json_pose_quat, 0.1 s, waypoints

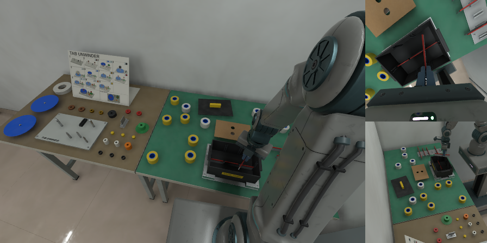R 365 -39 959, 0 -1 -100, -50 -87 1, 2. Base. Camera 0 163 1570, 64 11 -76, 17 -99 0
{"arm": {"position": [0.365, -0.039, 0.959], "rotation": [0.003, 0.966, -0.257, 0.000], "gripper": 0.002}, "base": [0.000, 0.000, 0.000]}

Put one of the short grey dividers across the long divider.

{"arm": {"position": [0.379, 0.011, 0.956], "rotation": [-0.001, 0.986, -0.164, -0.002], "gripper": 0.000}, "base": [-0.001, 0.000, 0.000]}
